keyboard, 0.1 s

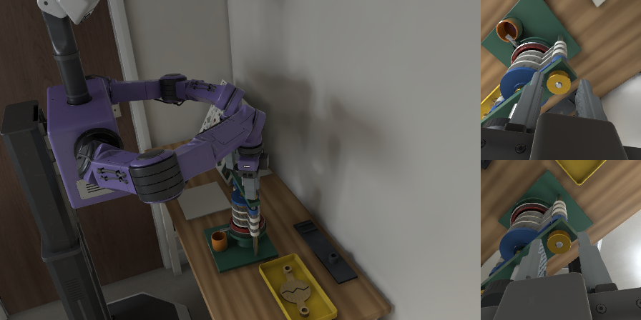R -11 711 992, 0 100 0, -22 0 -98, 38. L -61 711 1146, 0 100 0, 54 0 84, 39. Base. Camera 974, -3 52 85, 100 6 0

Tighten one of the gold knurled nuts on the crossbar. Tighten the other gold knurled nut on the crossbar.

R> r11 s16 q6 L> a9 r11 w13 q6
